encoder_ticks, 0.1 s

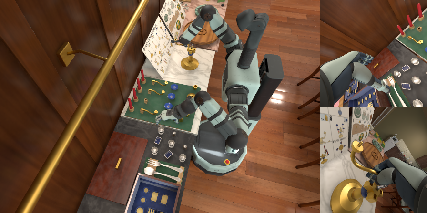R joints 141 8 1 117 57 -19 76, 400 -417 184, -2 -15 -99, -20 -97 15, 0, tips 12 42 102, 20 39 104, 4 31 99, -9 37 47. L joints 170 70 47 115 83 -11 -50, 424 369 354, 0 0 -100, -100 -1 0, 81, tips 13 10 103, 18 -89 104, 3 -89 105, -11 -90 102. Torso joints 717. Base. Camera 347 940 1344, 11 -55 -83, -99 -16 -2
3648,2139,2063,3375,2692,1834,2911,0,12,42,102,20,39,104,4,31,99,-9,37,47,3985,2849,2586,3352,2997,1921,1478,81,13,10,103,18,-89,104,3,-89,105,-11,-90,102,717,0,0,2048

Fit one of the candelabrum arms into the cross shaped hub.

3649,2146,2062,3383,2684,1851,2909,0,18,62,90,14,23,95,3,26,96,-9,36,47,3985,2849,2587,3353,2997,1921,1478,81,13,10,103,18,-89,104,3,-89,105,-11,-90,102,717,0,0,2048
